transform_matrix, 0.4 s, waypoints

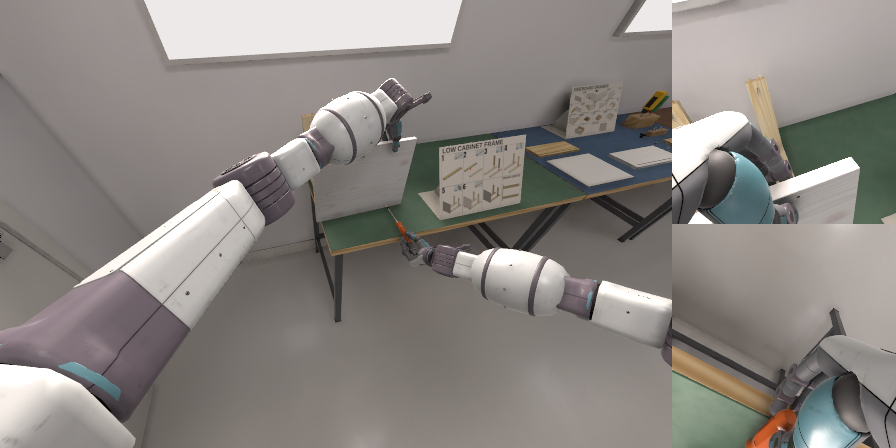R 758 -256 815, 95 32 -7, -10 8 -99, 11, tips 21 41 152, 34 76 154, 9 70 154. L 953 -176 1104, 12 -33 -94, -94 -33 0, 12, tips 22 -45 152, 33 -77 154, 10 -77 154. Base. Head 2 46. Camera 126 3 1536, 70 3 -72, 4 -100 0
right matrix: 0.309 -0.104 0.946 0.758 -0.945 0.078 0.317 -0.256 -0.107 -0.992 -0.074 0.815; gripper: 0.011; thumb: 0.021 0.041 0.152; index: 0.034 0.076 0.154; middle: 0.009 0.070 0.154
left matrix: 0.308 -0.944 0.116 0.953 -0.886 -0.329 -0.327 -0.176 0.347 -0.001 -0.938 1.104; gripper: 0.012; thumb: 0.022 -0.045 0.152; index: 0.033 -0.077 0.154; middle: 0.010 -0.077 0.154
base: 0.000 0.000 0.000
head: 0.036 0.802

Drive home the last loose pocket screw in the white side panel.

right matrix: 0.228 -0.272 0.935 0.764 -0.723 0.596 0.350 -0.255 -0.652 -0.756 -0.061 0.820; gripper: 0.000; thumb: 0.027 0.067 0.143; index: 0.031 0.059 0.147; middle: 0.008 0.060 0.150
left matrix: 0.309 -0.945 0.108 0.952 -0.887 -0.328 -0.327 -0.177 0.344 0.005 -0.939 1.099; gripper: 0.000; thumb: 0.023 -0.068 0.143; index: 0.031 -0.062 0.149; middle: 0.008 -0.064 0.149
